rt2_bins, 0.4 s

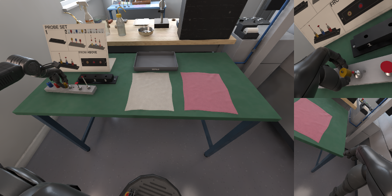R 374 -403 1014, 0 0 -100, 100 0 0, 96, tips 15 -12 123, 21 106 124, 4 106 125, -13 107 122, -28 104 102. L 459 661 865, -1 0 -100, -87 -49 1, 18, tips 15 -30 124, 24 -62 125, 7 -63 125, -10 -40 61, -21 -39 56. Base. Camera 131 25 1294, 62 22 -75, 29 -96 -4

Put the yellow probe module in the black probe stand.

0 128 128 128 128 128 128 0 128 128 128 128 128 128 128 128 128 128 128 128 128 128 128 128 128 131 128 128 128 248 127 127 127 128 128 128 128 128 128 128 128 125 128 128 127 128 128 128
